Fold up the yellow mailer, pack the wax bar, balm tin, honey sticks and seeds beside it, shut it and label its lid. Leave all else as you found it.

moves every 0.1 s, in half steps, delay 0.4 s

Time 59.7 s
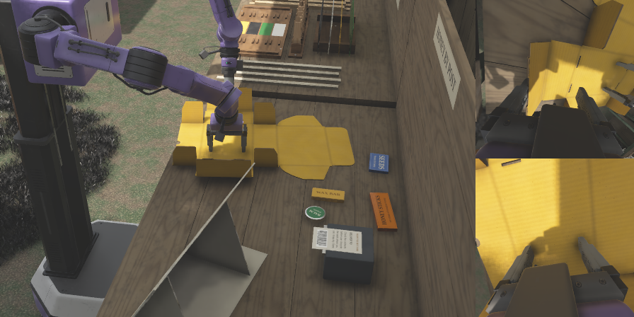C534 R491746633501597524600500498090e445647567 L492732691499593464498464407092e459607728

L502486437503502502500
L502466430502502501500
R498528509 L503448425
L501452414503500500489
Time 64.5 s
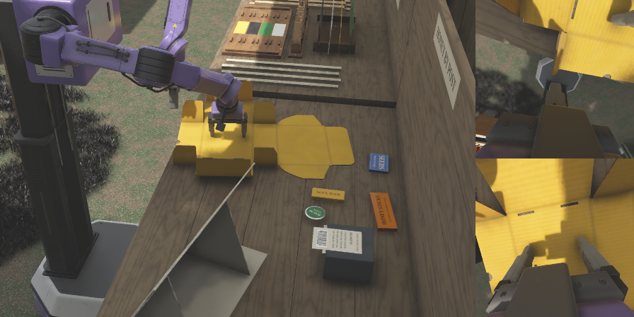C534 R491746654501594534600500497090e448651578 L446736676497600501497501400000e459605708

hold
hold
hold
hold
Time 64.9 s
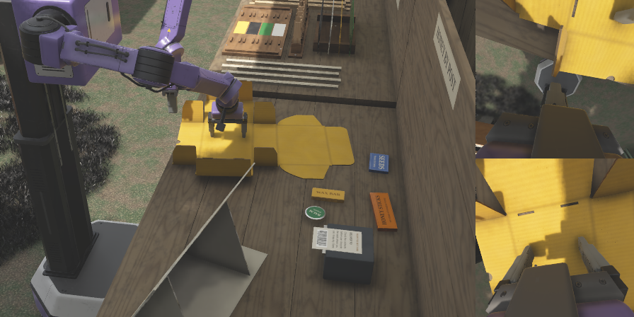C534 R491746654501594534600500497090e448651578 L445738676500600500497500400000e460606706

hold
L504498501
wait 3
L507502500
L519502501
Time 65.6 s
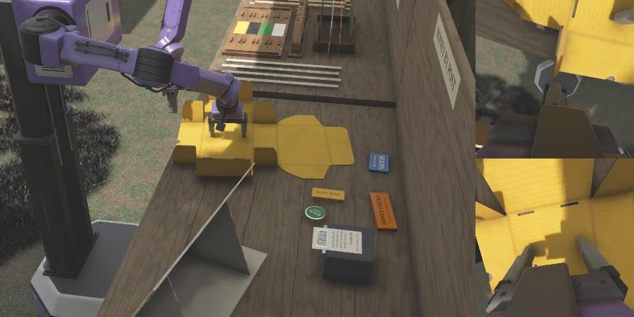C534 R491746654501594534600500497090e448651578 L445738676500600500497500400000e459606706

L533500502499500502500
L536492502
L534482501
L534470501
L540462500
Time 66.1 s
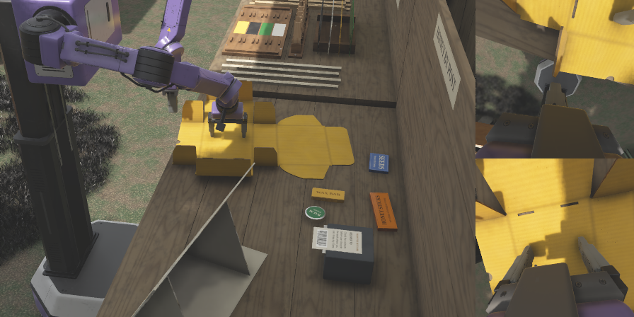C534 R491746654501594534600500497090e448651578 L446738676500600500497500400000e459606707

L556458499
L568458498
L580466497
R500528500 L588476495
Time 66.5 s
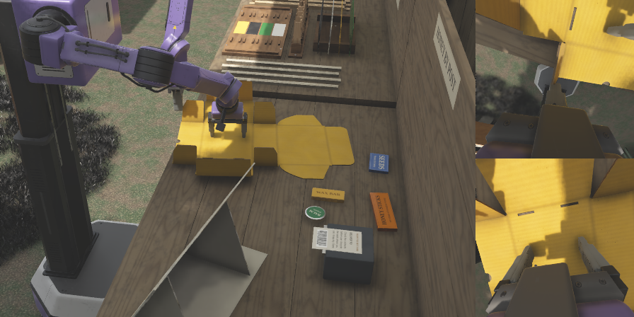C534 R491746654501594534600500497090e448651578 L451735677499600500497500400000e458602710

L591488495e512522544
L588500495e516530532
L581512495e519536521
L570518497
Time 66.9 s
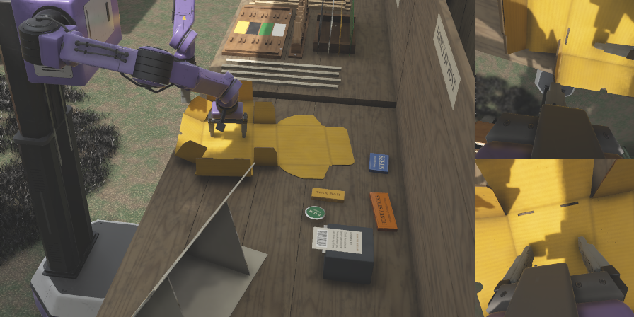C534 R491746654501594534600500497090e448651578 L461727676499600500497500400000e457601719

L550518497
L530508500
L518472499501500506500
L521438498500500510500
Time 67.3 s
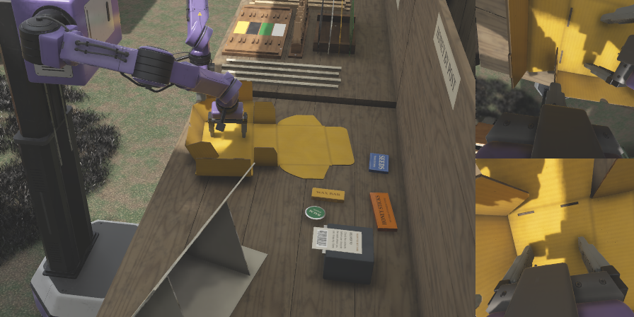C534 R491746654501594534600500497090e448651578 L472727675499600500497500400000e459605724

L554432498e489494542
L590450497499500504500e501512528
L621474498501500498500e514530511
L637490497501500496500e522540494
